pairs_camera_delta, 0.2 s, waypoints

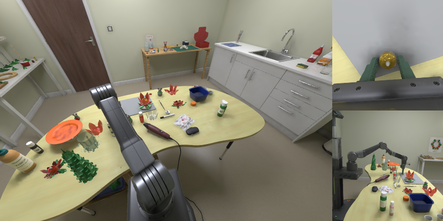R -440 27 1034, 0 75 67, 100 -6 6, 44. Base. Camera 738, 0 -75 -66

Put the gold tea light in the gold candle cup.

position x=+0 y=-1 z=+0 grip=-1 | base forward=+0 left=+0 turn_left=+0.0
